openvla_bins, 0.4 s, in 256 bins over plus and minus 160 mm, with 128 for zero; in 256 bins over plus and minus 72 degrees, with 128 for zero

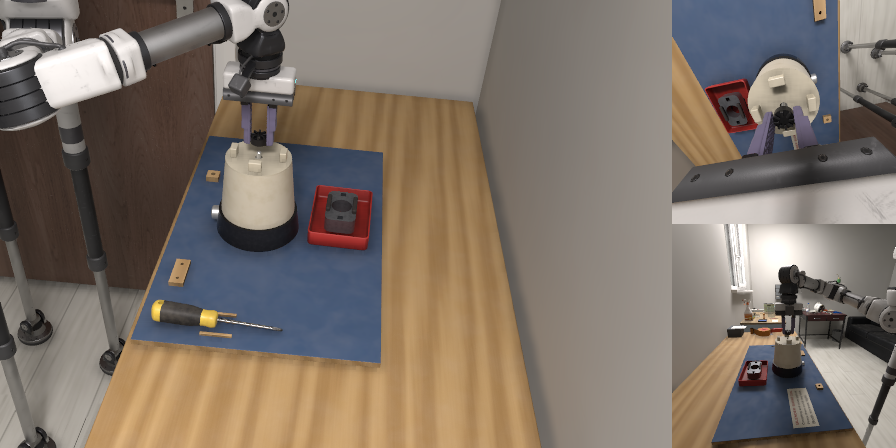R -129 -148 1187, -8 79 61, -100 -10 0, 27. Base. Camera 827, 8 -79 -61

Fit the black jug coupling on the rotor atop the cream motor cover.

127 143 140 128 128 128 0 128 128 128
